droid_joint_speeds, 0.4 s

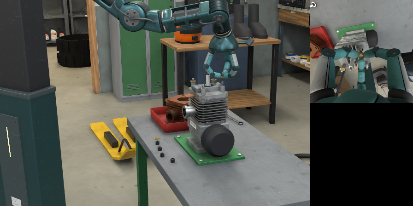R joints 67 45 56 39 -90 106, 360 -471 267, 0 0 -100, -98 -19 0, 15, tips 0 -16 136, 13 8 136, -13 8 136. Torso joints 828. Base. Camera -1030 -1163 664, 78 55 -30, 57 -82 -3

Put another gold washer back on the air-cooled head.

[0.00, -0.01, -0.09, 0.00, 0.08, -0.06, 1.00, 0.000, 0.000, 0.000, 0.000, 0.000, 0.000, 0.000, 0.000, 0.000, 0.000, 0.000, 0.000, 0.000]
